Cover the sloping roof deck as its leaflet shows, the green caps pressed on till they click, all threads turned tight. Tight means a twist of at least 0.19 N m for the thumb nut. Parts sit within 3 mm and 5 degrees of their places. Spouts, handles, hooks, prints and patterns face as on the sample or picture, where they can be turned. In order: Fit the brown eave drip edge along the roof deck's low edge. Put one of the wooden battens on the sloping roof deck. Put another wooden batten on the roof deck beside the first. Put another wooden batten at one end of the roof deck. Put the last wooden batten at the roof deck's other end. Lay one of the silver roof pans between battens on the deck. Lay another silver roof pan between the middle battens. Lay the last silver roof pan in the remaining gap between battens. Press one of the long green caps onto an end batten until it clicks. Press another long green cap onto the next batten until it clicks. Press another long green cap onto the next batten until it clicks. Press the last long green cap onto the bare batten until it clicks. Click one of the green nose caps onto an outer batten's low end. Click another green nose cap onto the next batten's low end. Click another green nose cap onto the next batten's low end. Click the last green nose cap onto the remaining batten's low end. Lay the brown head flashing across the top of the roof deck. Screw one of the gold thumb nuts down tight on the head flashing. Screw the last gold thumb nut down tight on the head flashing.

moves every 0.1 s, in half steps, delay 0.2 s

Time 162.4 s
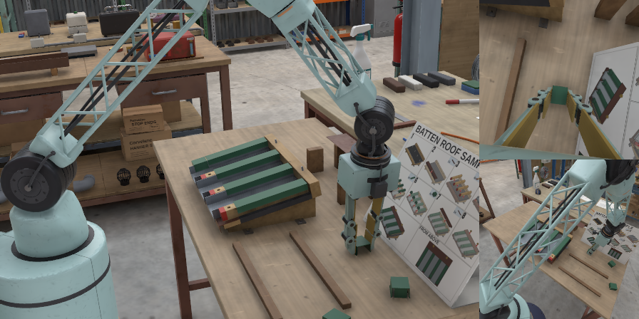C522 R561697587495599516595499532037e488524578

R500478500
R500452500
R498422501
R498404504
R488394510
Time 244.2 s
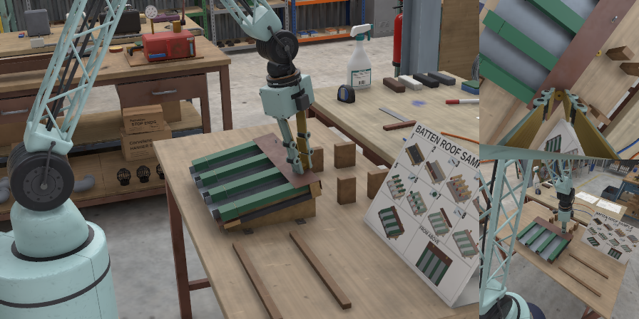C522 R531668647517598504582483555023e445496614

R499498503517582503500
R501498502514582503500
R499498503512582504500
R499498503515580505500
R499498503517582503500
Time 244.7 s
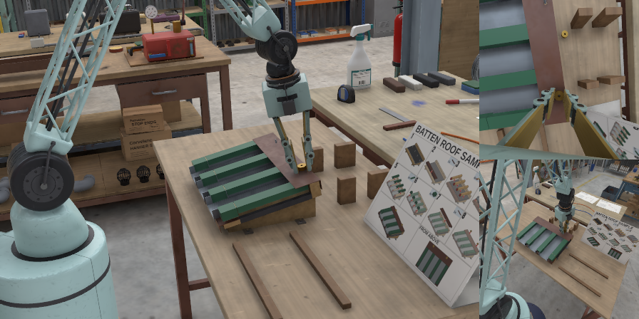C522 R531668647517598504597484483023e445496614

R501498502517582503500
R501498502515582505500
R501498502515582505500
R501498502515582505500
R501498502515580505500
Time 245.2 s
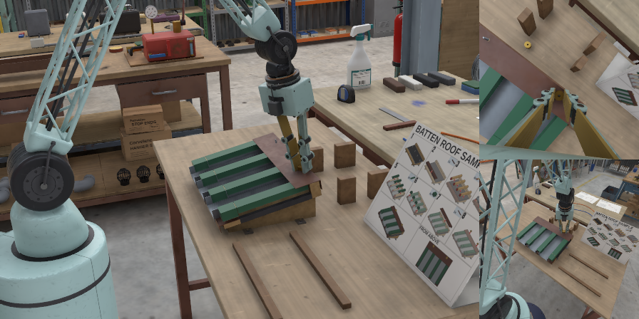C522 R531668647517598505559493420023e445496613

R501498502515580505500
R501498502517582503500
R501498502517582503500
R501498502515580505500
R501500502515580505500
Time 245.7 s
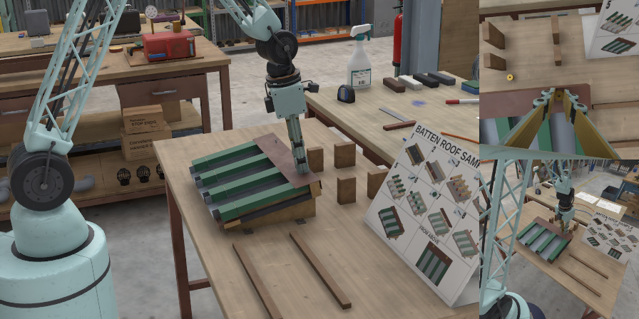C522 R531668647517598505489507401023e445496613

R501500502515582505500
R501500502515582505500
R501500502515582505500
R501500502514580503500
R501500502514580503500
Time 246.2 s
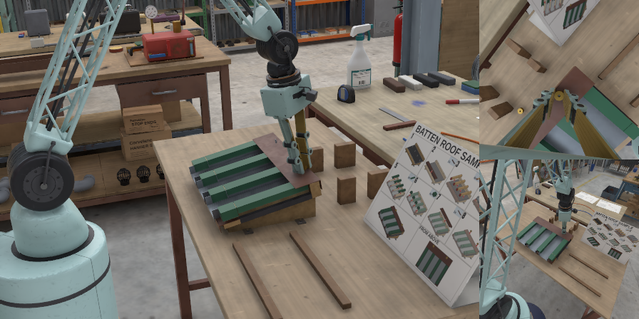C522 R531668647516599505424516437023e445496613

R501500502515580505500
R501500502515580505500
R501500502515582505500
R501500502514582503500
R501500502515580505500
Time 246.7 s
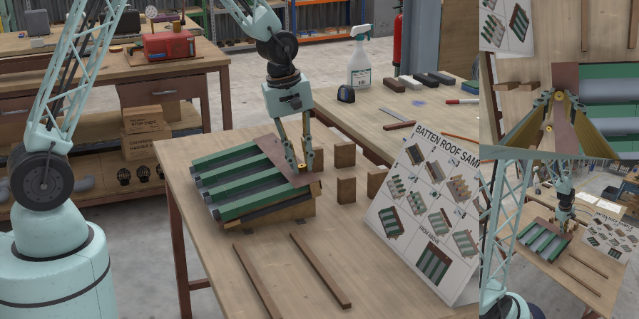C522 R531668647517598505401517499023e445496613

R501500502515580505500
R501500502514574503500
R501500502511556502500
R501500502507536503510
R501500502506522501508
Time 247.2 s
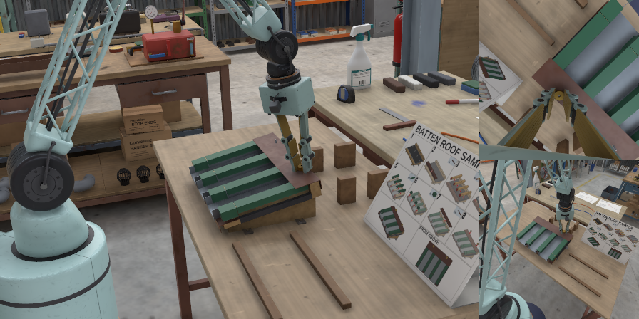C522 R531668647517598505430509571023e445496613

R501500502503512501500
R500502500502506499500
hold
hold
hold
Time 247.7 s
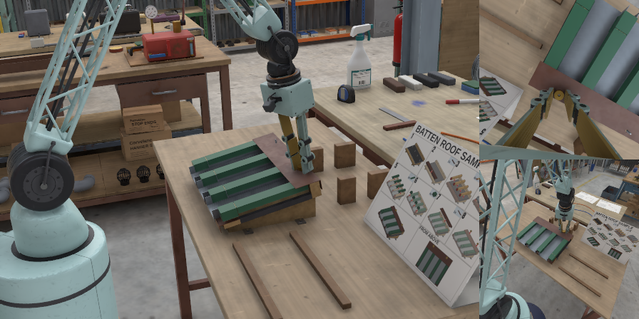C522 R531668647517598505442506581031e445496613

R500500500
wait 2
R500500500497478499500
R500500500492456498500
R500502500489438498500
R500502500488426496500
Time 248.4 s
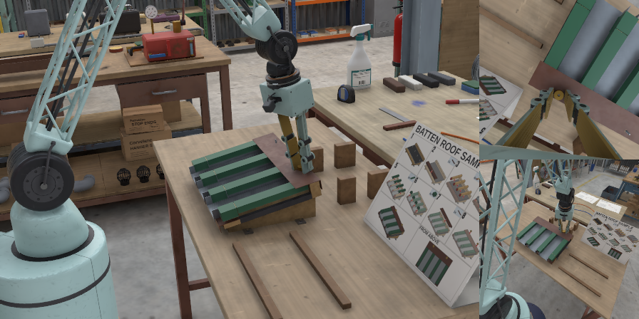C522 R531668647517598505433508574031e445496613

R502500499488420496500
R501500502488420496500
R500500500485420495500
R500502500485420495500
R500500500485420495500
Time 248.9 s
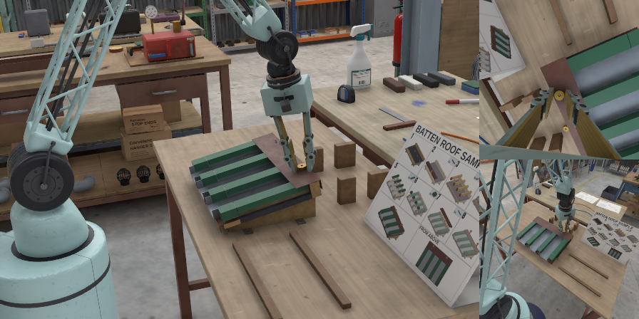C522 R531668647517598506402516513031e445496613

R500500500488420496500
R500502500488420496500
R502502499485420495500
R501500502485420495500
R500500500488420496500
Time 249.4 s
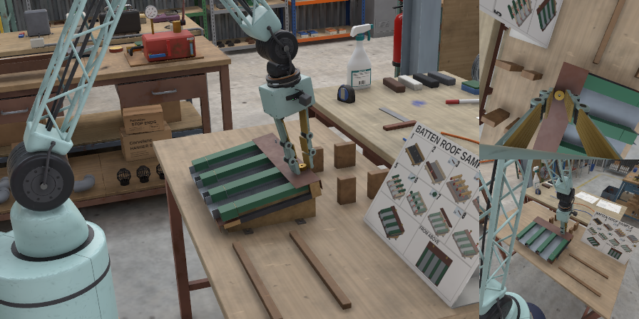C522 R531668647517598505420517442031e445496613

R500500500488420496500
R500502500487420494500
R500502500485420495500
R502500499485420495500
R503500501486420497500
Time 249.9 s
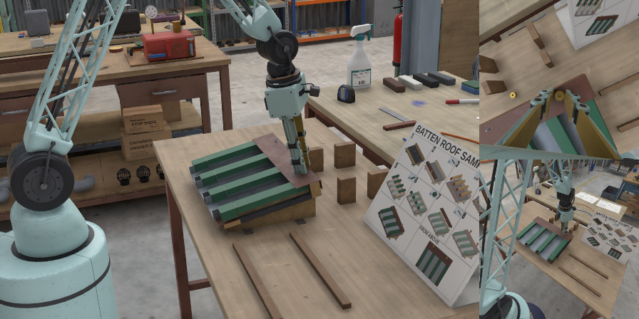C522 R531668647517598505482509402031e445496613

R500500500488420496500
R500502500488422496500
R500502500490434495500
R500502500491450497500
R501502502494470499484
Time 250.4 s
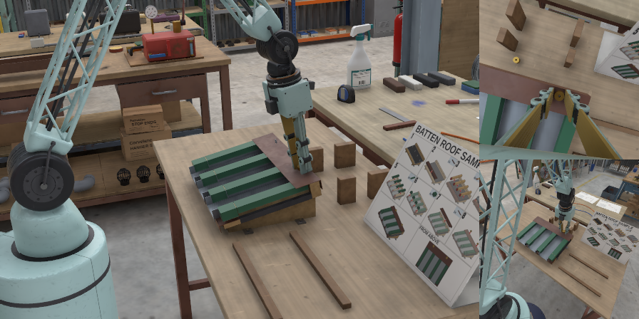C522 R531668647517598506546497411031e445496613

hold
hold
R500500500
hold
hold
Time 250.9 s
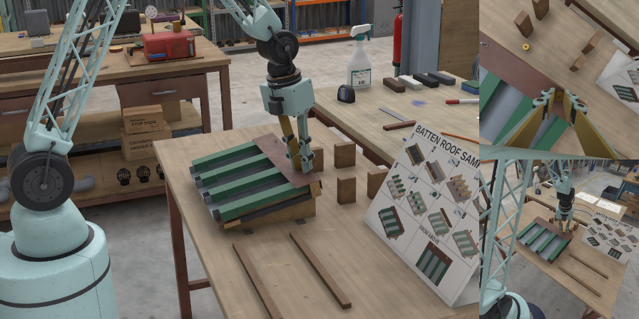C522 R532668647517598505567493426023e445496613

R498500501502508499500
R498500501506528501500
R498500501509548503500
R498500501512568504500
R498500501515580505500
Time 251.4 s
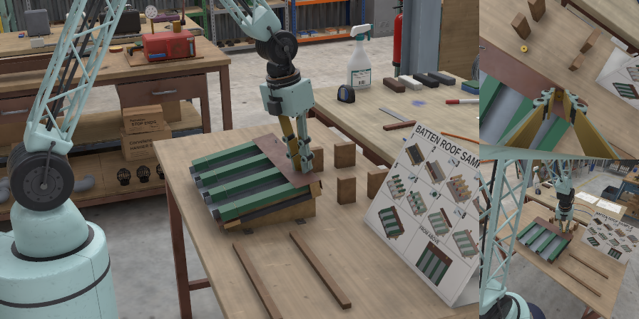C522 R532668647517598505556495418023e445496613

R498500501515584505500
R498500501516584506500
R498500501516584506500
R498500501516584506500
R498500504515584505500
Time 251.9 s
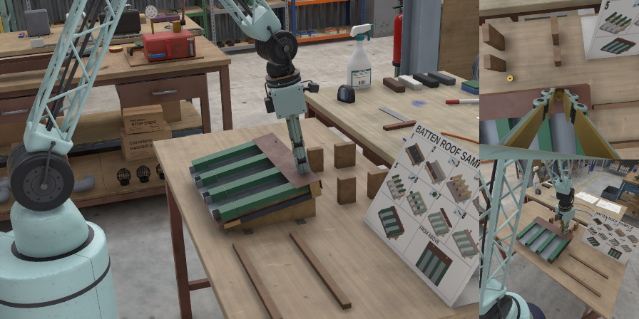C522 R532668647517598505487507401023e445496613

R498500504515584505500
R498500504515584505500
R499500503518584505500
R498500504517584503500
R501500504515584505500
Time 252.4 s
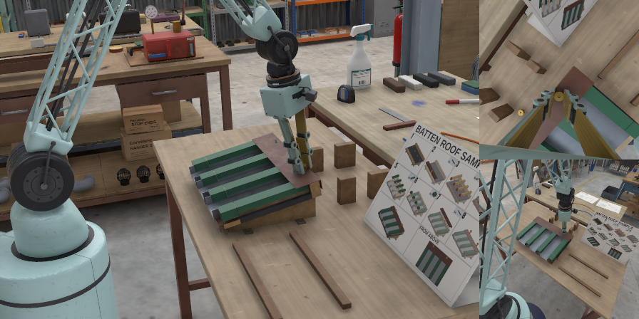C522 R532668646517598504428515433023e445496613

R499500506514578503500
R501500504514562503500
R501500504511544502500
R501500502506524501500
hold
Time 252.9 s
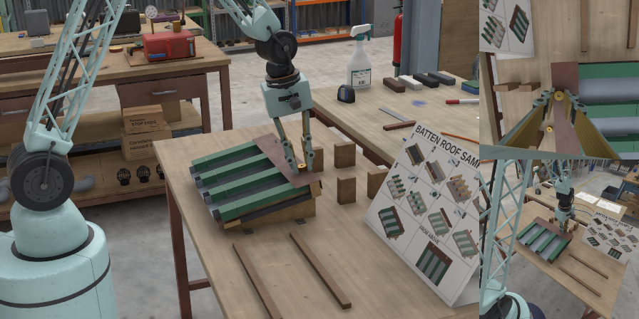C522 R531668647517598505402517496023e445496614

hold
R500500500503514501500
R500500500504526502500
R500500500504522502500
hold
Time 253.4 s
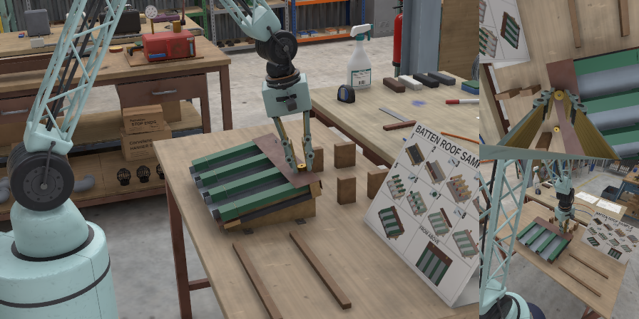C522 R531668647517598505402517510023e445496613

hold
R500500500500500500515
hold
hold
hold
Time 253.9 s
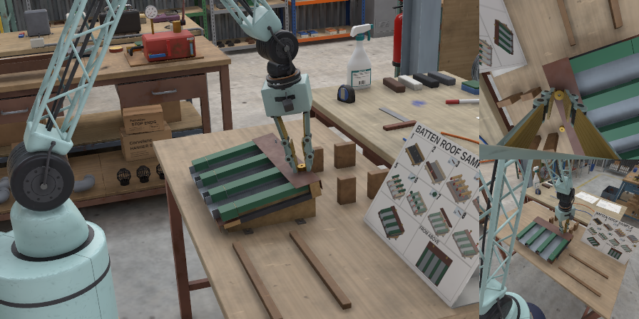C522 R531668647517598505403515520023e445496613

hold
hold
R500498500
R498480501
R495462503
R493462512500496500500
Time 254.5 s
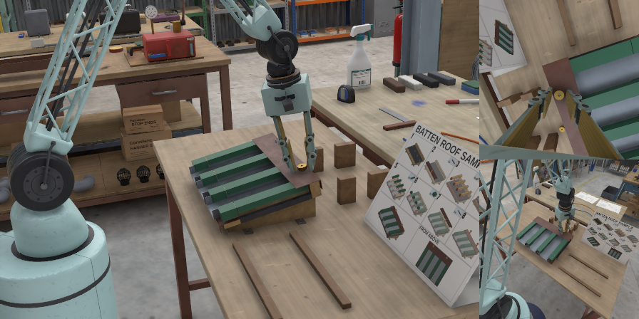C522 R531668647517598505403515520038e445496613

R498478518500490500500
R501492516499482503500
R502496513499476503500
R502498518499470503500
R502500525499468503500
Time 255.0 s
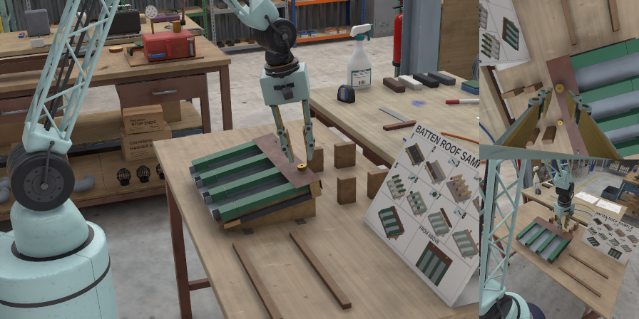C522 R531661650516599506402515511038e441494613

R502500529499466503500
R504500531499464503500
R505498533499464503500
R505500533499464503500
R503500534498464501500
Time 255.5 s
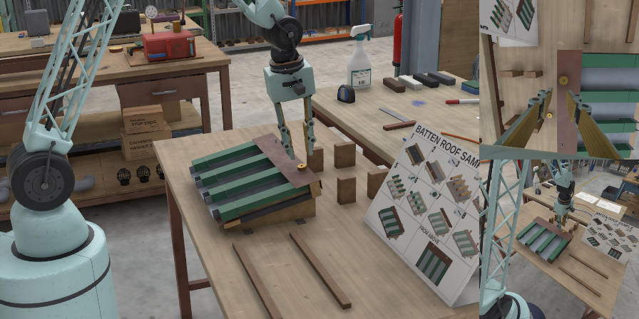C522 R531660657511599509403512480038e444496616

R505500533498464501500
R503500534498464501500
R505500533498464501500
R503500534498464501500
R505500533498464501500
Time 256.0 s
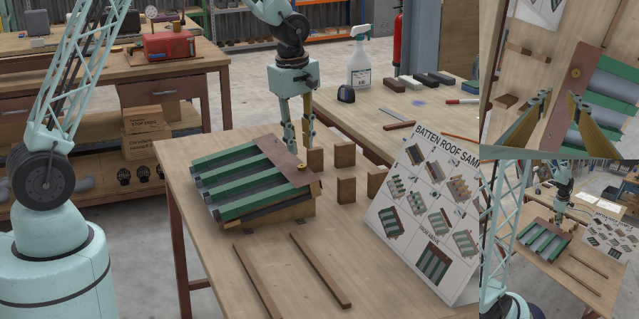C522 R532660666506599509415510448038e448499620

R505500533498466501500
R503500534498464501500
R503502534498464501500
R504502531498464501500
R505500530498466501500
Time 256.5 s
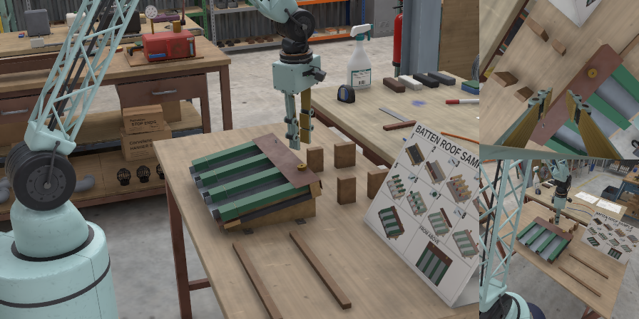C522 R533660674502600508434507425038e450501625

R502502529497464499500
R501504528497464499500
R502504525497466499500
R504504524499466498500
R504504524499464498500
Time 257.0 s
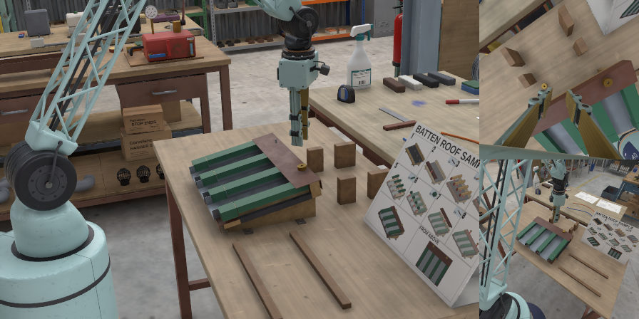C522 R534661683499600505465504406038e454505632

R504506521497464499500
R503508519497464499500
R502508518499464498500
R500508519499464498500
R502510518498464497500
